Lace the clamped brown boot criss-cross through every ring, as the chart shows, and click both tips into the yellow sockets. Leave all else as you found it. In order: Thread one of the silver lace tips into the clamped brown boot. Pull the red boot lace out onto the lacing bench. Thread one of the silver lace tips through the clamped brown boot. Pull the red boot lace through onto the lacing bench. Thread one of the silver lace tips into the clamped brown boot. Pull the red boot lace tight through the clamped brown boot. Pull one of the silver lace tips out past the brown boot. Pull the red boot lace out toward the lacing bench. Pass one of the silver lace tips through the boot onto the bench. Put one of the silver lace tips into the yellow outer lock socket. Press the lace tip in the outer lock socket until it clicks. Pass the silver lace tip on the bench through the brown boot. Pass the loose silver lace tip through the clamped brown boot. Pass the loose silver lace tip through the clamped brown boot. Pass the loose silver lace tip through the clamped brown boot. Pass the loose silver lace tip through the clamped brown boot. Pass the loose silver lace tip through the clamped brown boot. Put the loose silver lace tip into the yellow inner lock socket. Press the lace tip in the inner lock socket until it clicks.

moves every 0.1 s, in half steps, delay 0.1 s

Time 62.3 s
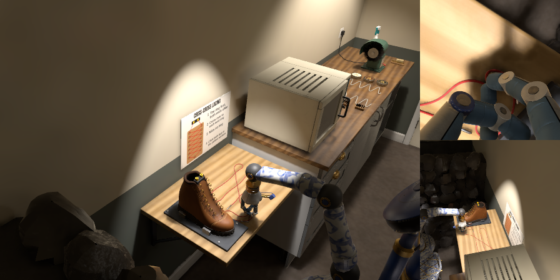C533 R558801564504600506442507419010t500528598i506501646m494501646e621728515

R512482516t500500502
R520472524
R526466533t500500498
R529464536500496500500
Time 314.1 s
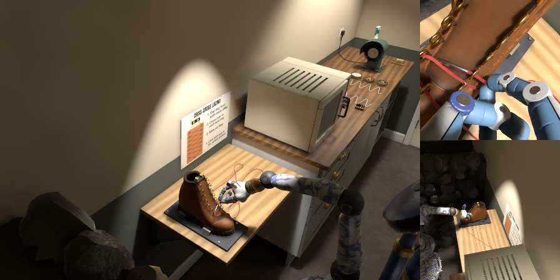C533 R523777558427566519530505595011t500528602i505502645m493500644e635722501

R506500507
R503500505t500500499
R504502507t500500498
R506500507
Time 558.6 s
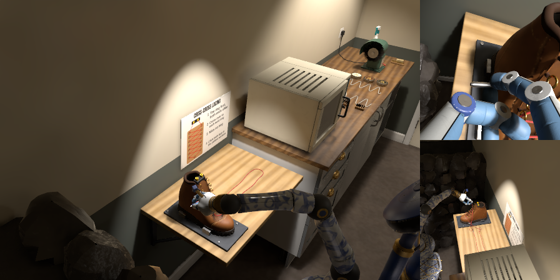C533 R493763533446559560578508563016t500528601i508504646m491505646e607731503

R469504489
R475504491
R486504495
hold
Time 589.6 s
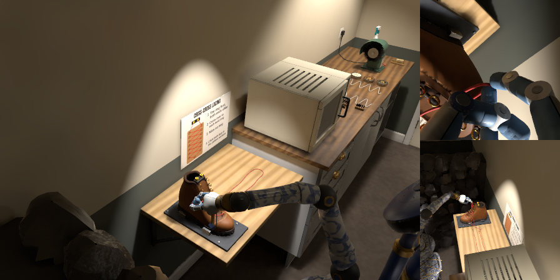C533 R494763532433556549437422504014t500527599i508504646m492503647e616730516

R498498499518484488500
R500498498520484487500
R498498499519484485500t500499499
R497498497518486488500t500499498
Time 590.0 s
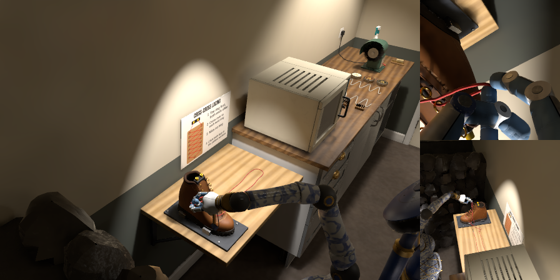C533 R494763532433556549432428487015t500528601i508504646m492503647e616730516

R497498497514488491500
R500498498511492493500
R500498500505496495500
R500500500501498498500
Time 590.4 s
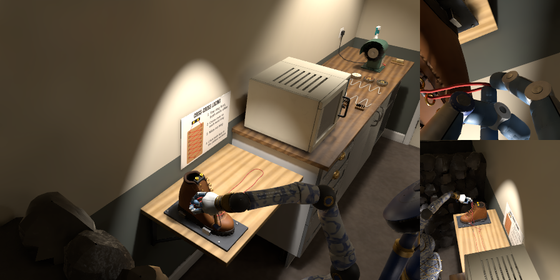C533 R493763531432555549428435474014t500527599i508504646m492503647e616730516

Rt500501501
Rt500501502
Rt500501502
R498498499
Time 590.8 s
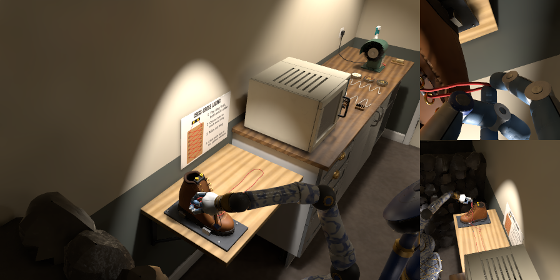C533 R493763531433556549428436473015t500528600i508504646m492503647e616731516

R497498497t500499499
R497498495t500499498
R497498497t500499498
R495500497
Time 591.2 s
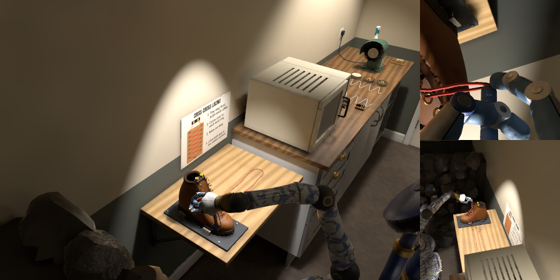C533 R493763531433556549428436473014t500527600i508504646m492503647e615731516

R495500497
Rt500500501
hold
Rt500501502
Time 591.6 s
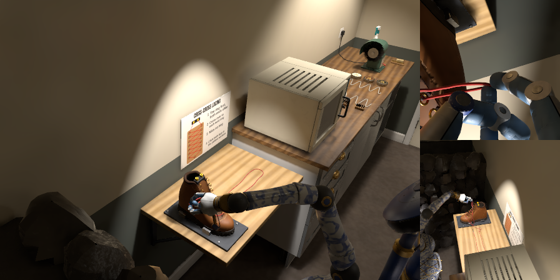C533 R492763530433556549428436473014t500527599i508504646m492503647e614731516

Rt500501502
hold
Rt500500498
Rt500499498
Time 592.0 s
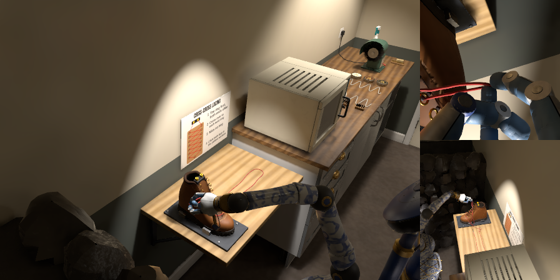C533 R492762530433556549428436473015t500528600i508504646m492503647e614731516

R500498498t500499498
R497498497
hold
R498500499
R498498499t500500501
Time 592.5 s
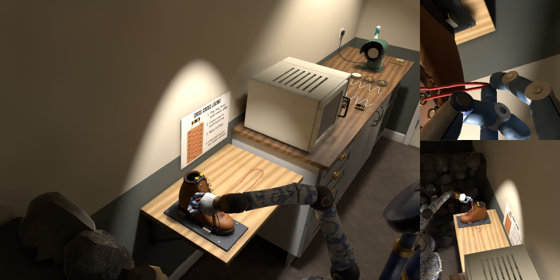C533 R492762529433556549428436473014t500527599i508504646m492503647e613731516

Rt500501502
hold
hold
Rt500499498
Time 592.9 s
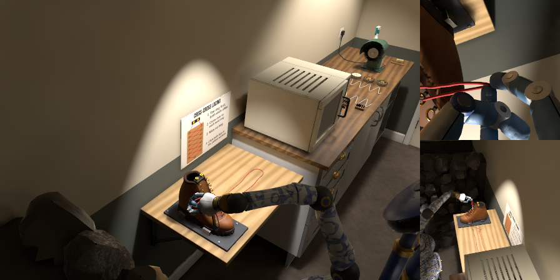C533 R491762529433556549428436473015t500528601i508504646m492503647e613732516

hold
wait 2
R500500498
hold
R498498499t500501501
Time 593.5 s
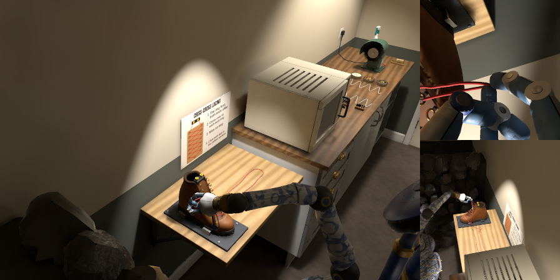C533 R491762529433556549428436473014t500527598i508504646m492503647e613732516

R498498499t500501502
Rt500501502
hold
Rt500500499
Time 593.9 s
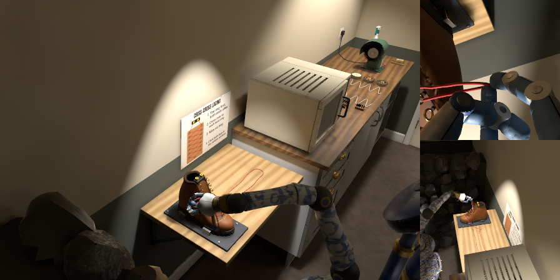C533 R491762529433556549428436473015t500528600i508504646m492503647e613732516

Rt500499498
R502504501
R502512501
R502516501
R503516503
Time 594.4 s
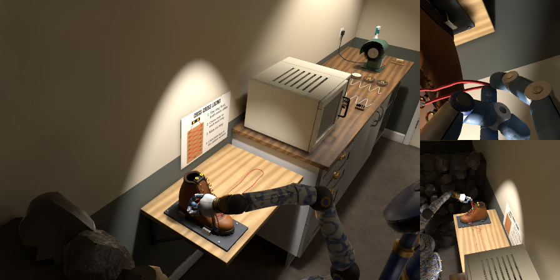C533 R491764529433556549428436473014t500527599i508504646m492503647e613732516

R503518503t500501501e502502510
R503518503t500501502
R503518505t500501502
R505518505
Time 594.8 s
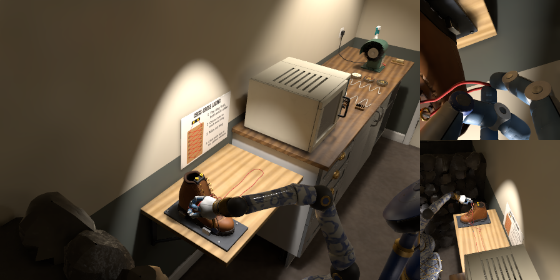C533 R492768530433556549428436473015t500528600i508504646m492503647e613732517

R504518507t500499499
R504518509t500499498
R504518509t500499498
R506518509
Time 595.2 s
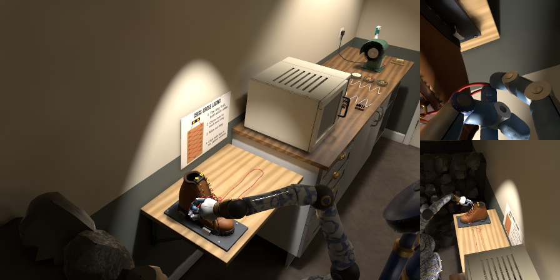C533 R493771531433556549428436473014t500527599i508504646m492503647e614731518

R506516507
R506516507t500500501
hold
R500504502t500501502
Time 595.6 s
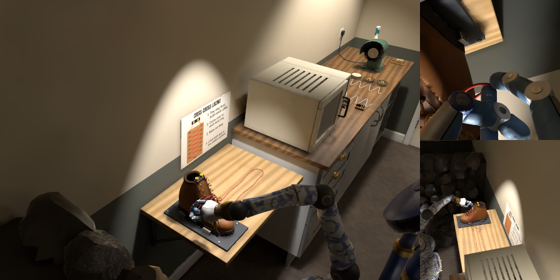C533 R494775533433556549428436473014t500527599i508504646m492503647e615731518

R500500500t500501502
hold
Rt500500498
Rt500499498
Rt500499498i505504500m495504500
hold
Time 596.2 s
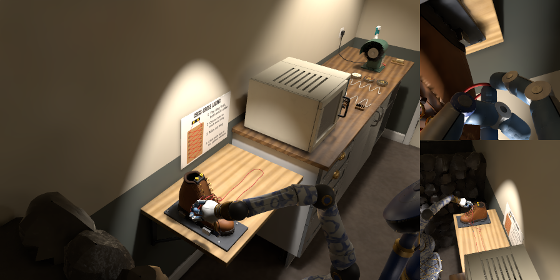C533 R494775533433556549428436473015t500528599i508504646m492503647e615731518

hold
hold
Rt500501501m499501500
Rt500501502
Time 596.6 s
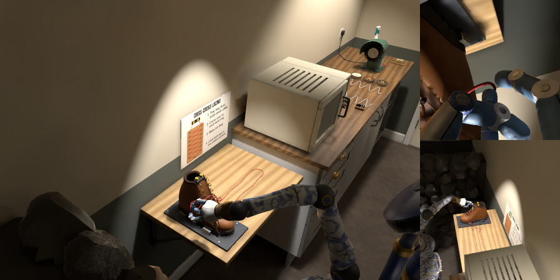C533 R494775533433556549428436473023t500528601i513508646m487507647e615731518

hold
Rt500500502
Rt500500502
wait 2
Rt500500499
R502500500
R507498503
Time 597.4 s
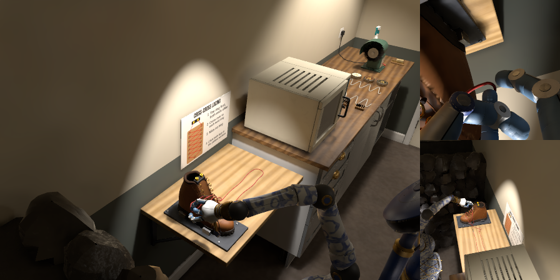C533 R494775533433556549428436473023t500528602i513508646m487507647e615731518

R515494503
R520488499t500500501
R526482496500498498500
R530476495501496498500
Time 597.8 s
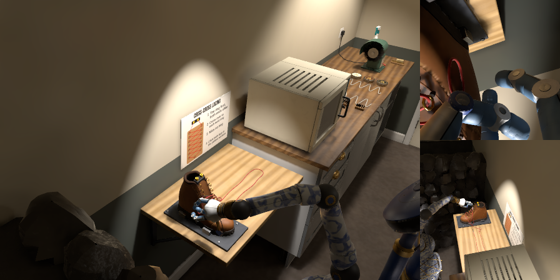C533 R497773533432556548428436473023t500528602i513508646m487507647e618730517

R531472499505490497500
R526474506510482491500
R524478517518472488500e542490503
R526478525527460483500t500500499e550492511
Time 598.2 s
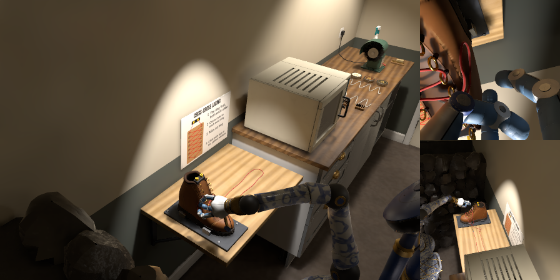C533 R503768533430556545428441462023t500528602i513508646m487507647e626726513

R532474532533452484500e556496520
R532472532537448483500t500500501
R529476534538448485500t500500501
R517484539534454488500
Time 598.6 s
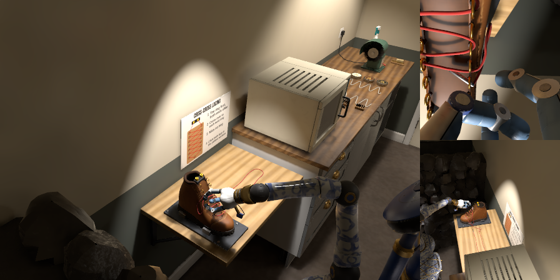C533 R509763539423555533442463428023t500528602i513508646m487507647e637725518

R507494537526464490500
R498500527517476494500
R498502517509486496500
R500502508t500500499
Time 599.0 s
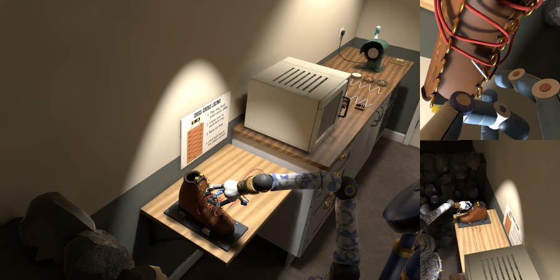C533 R510762545420554524459479411023t500528603i513508646m487507647e642731532

R500502502502498500500
R500500500t500501500
Rt500500501
hold
R500502502498496500500
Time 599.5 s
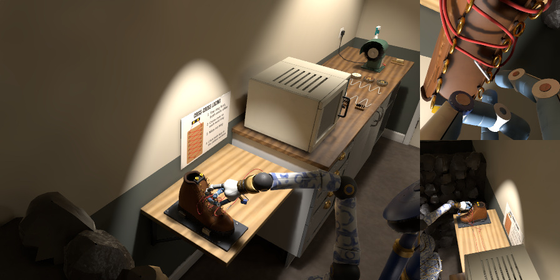C533 R510762546420555524460480410023t500529602i513508646m487507647e642732533

R499504506497488503500
R499506515493478506500
R500508518490472511500t500500499
R502508518491472512500
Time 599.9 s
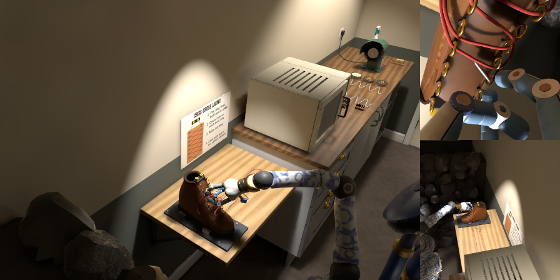C533 R510763547417553516468478408023t500528603i513508646m487507647e643736540

R499508515492478510500
R494510512496486507500
R492510510t500500501
R492506508
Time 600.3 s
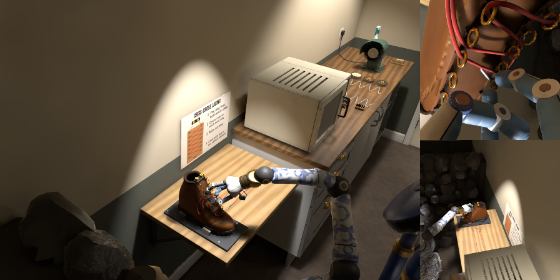C533 R509764549412548499485471406023t500528602i513508646m487507647e645748553

R492504508500498500500
R491502506
R493502504t500500499
R494502501
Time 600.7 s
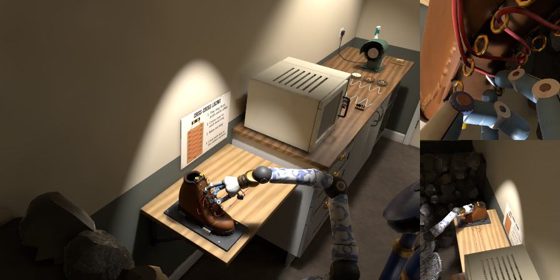C533 R507765551412547498486471405023t500528603i513508646m487507647e643750555

hold
R496500501
Rt500500501
R496502501i501501501m498500501
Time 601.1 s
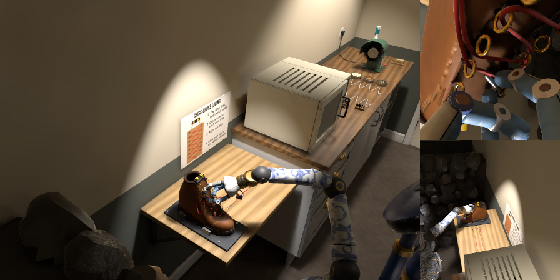C533 R507765551412547498486471405023t500528602i513507646m487508646e642750555

hold
Rt500500499i501502501m496500502
hold
Ri501503501m495500503
R498502500500500502500m494500503
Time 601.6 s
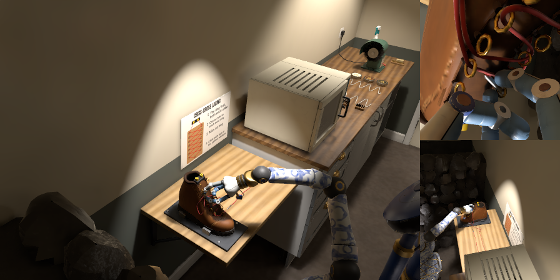C533 R507765551412547498486471405023t500528602i513507647m488508646e642751555

hold
R498500500502500501500
R498500500502500501500
hold
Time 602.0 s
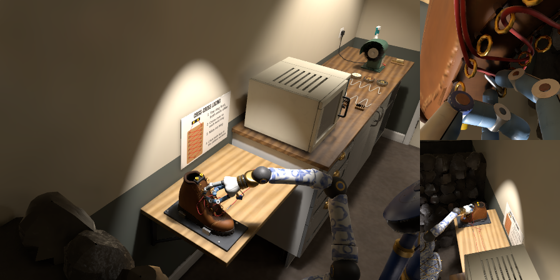C533 R507765551411546498487471405024t500528602i513508647m487508647e643750555

hold
Ri495497500m506496498
Rm508495497
Rt500500501i495497500m508494497
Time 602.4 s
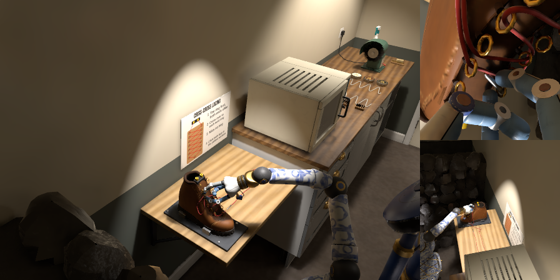C533 R507765551411546499487472405024t500528602i513507647m486508648e643750555

Ri495498499m508494496
Rm507494497
Ri495499497m505495497
Rt500500497i496500497m503497498
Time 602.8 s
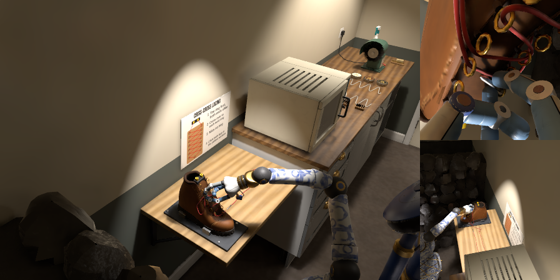C533 R507765551411546498487472405017t500528603i510505648m492505646e643750555

Rt500499498i498501498m502498498
Rt500499498i498502498m500500499
Rt500499498i498502498m498501499
Rt500500499m497501500
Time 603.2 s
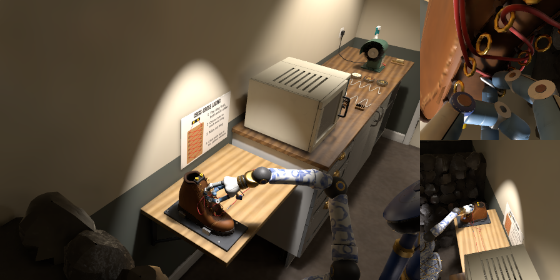C533 R507765551411546498487472405017t500528600i510506646m491505646e643750555

Ri497501499m496501501
Rt500500501i498500501m496500503
Rt500500502i498497501m499499502
Rt500501502i498495500m501497501
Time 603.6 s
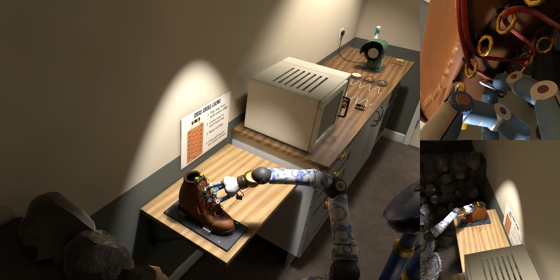C533 R507765552411546499487472405019t500528599i509507646m489507646e643750555

Ri499495501m502496501
Rt500500498i500496500m502496500
Rt500499498i501497500m502496500
R499504504t500499498i502500499m502497499
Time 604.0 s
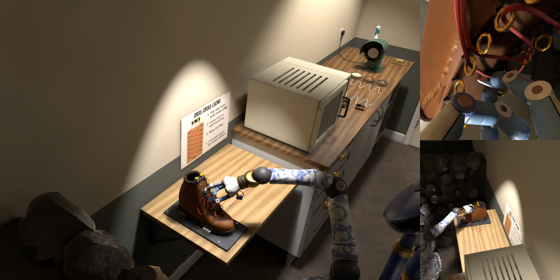C533 R507765551411545499487472405017t500528601i509504647m490505648e643750555

R499504506i504503500m501498498
R500502508i504505500m499500499
Ri501504500m497500499
Rt500500501i499501500m496499499
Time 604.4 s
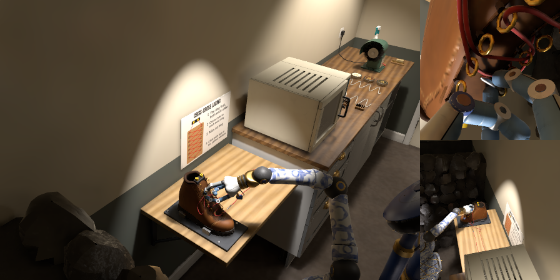C533 R507765552411545498487472405019t500527599i512506647m490507647e643751556

Ri498499500m496497499
Rt500501502m496496499
Rm498495500
Rt500500498m500495501
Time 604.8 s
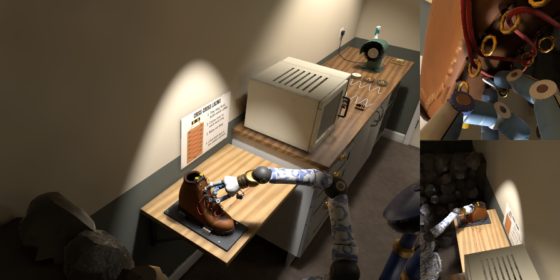C533 R507765552411546499487472405020t500528600i511507647m488506646e643751556

Rt500499498m504494500
Rt500499498i499499500m504495500
Rm505496500
R499504502m505498500
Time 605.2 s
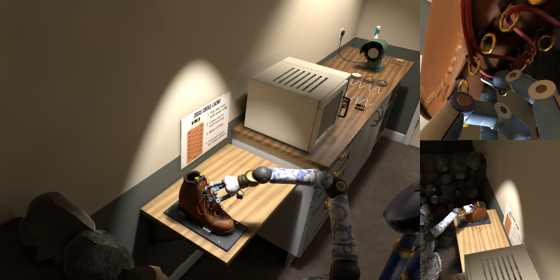C533 R507765552411545499487472405018t500527599i511506647m489505647e643751556

Rt500500501
R496504499m502500498
R495504497t500501502i499500499m498501499
R497502497t500501502i499500498m495503500
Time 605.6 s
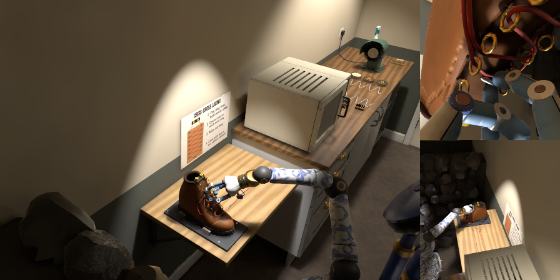C533 R507765552411545499487472405017t500527599i511506647m492505647e643751556

Ri498500498m495503500
R498500499t500499498m494503500
Rt500499498i500500501m499500500
Rt500499498m501499500
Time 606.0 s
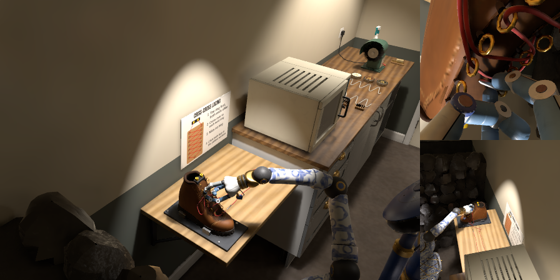C533 R507765552411546499487472405020t500528601i509506645m488507646e643750555

Ri501500501m503498500
hold
Ri499499500m503498500
Rt500500501m505497500
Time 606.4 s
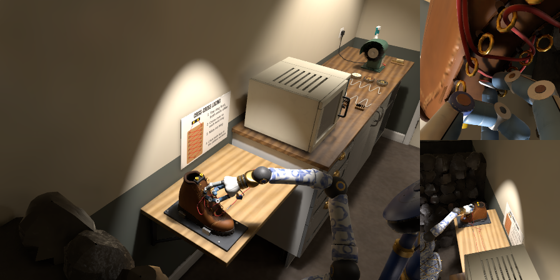C533 R507765552411546499487472405018t500527599i510506646m489506646e643750555

Rt500501502m505497500
R500500500t500501502m505497500
Ri498499500m506497499
Rt500499498i496498499m506496497
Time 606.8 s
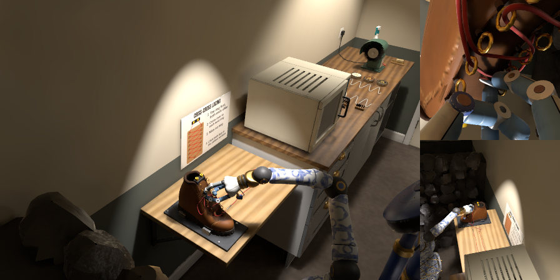C533 R507765551411546499487472405017t500528600i510505647m491505648e643750555

Rt500499498i495498499m505497496
Rt500499498i494498498m501499498
Ri494498497m499501498
Ri493499496m499501499
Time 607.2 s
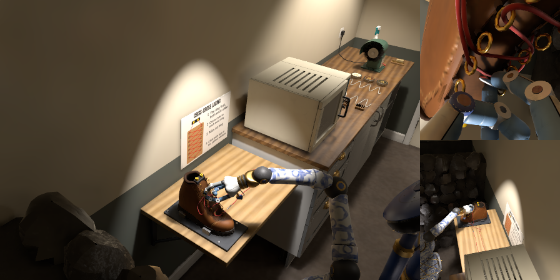C533 R507765551411546499487472405015t500527599i509505647m492504647e643750555

Rt500500501i495500497m500502499
Rm502501498
Rt500501502i499501499m505500499
R500500500t500501502i502501500m508499498
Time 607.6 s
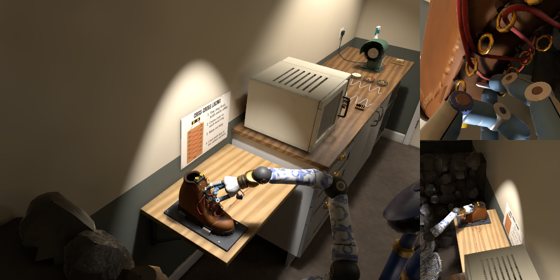C533 R507765552411546499487472405016t500527599i506505645m489506647e643750555

R502500500
R502500501
R502500501
R502500501
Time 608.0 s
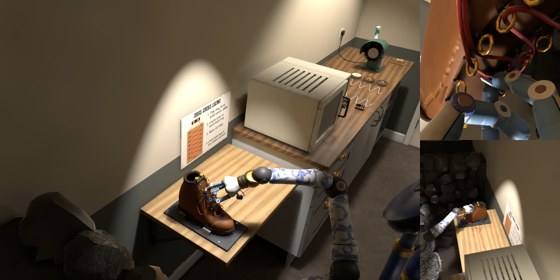C533 R507765552411546499487472405017t500528601i510506646m492505646e643750555

hold
hold
hold
Ri500499500m495503500
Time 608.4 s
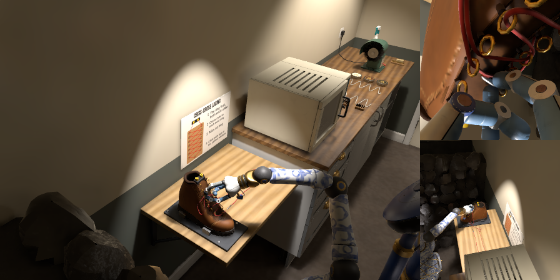C533 R507765552411546499487472405017t500528601i510506647m493505646e644750555

Ri499499500
Rt500500501m495503500
hold
Rt500499498m499500500
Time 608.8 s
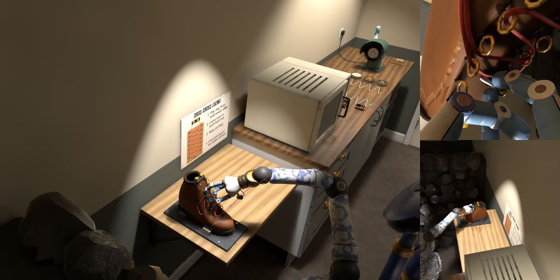C533 R507765552411546499487472405020t500528601i510505647m489508646e644750555

Rt500499498m501499500
Rt500499498i500501500
Rt500500498m502499500
Rt500500499
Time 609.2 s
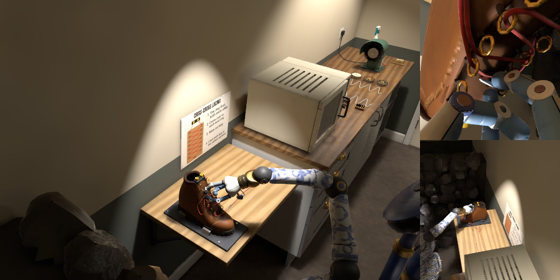C533 R507765552411546499487472405019t500527600i510505647m488507646e644750555

Rm500499500
Rt500500501
Rt500500502
Rt500501502
